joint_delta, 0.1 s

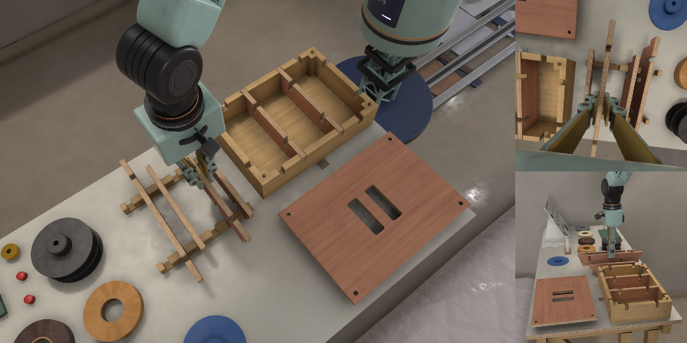R joints -14 50 84 0 46 -76, 902 211 926, 1 0 -100, 100 0 1, 11. Torso joints 147. Camera 997 595 1659, -24 -39 -89, -81 59 -4

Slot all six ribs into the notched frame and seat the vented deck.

R500479493501532537489
